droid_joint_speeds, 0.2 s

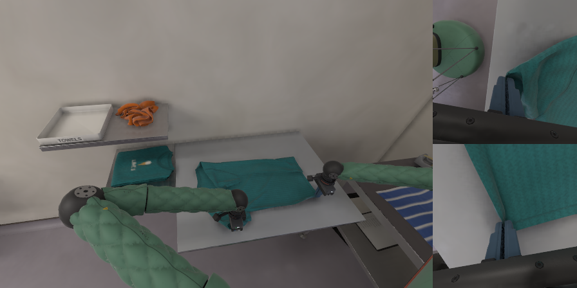R joints 85 60 -105 120 -102 74 -30, 638 -286 38, 0 0 -100, 100 4 0, 3. L joints 99 55 -121 138 78 -71 -7, 486 208 73, -5 0 -100, 100 0 -5, 2. Torso joints 699. Base. Camera 83 344 966, 73 -9 -67, -11 -99 2

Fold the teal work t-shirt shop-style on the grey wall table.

[0.04, 0.01, 0.03, 0.01, 0.05, 0.05, -0.02, 0.98, 0.13, 0.07, 0.10, 0.06, 0.15, -0.11, -0.05, 1.00, 0.000, 0.000, 0.000, 0.00]
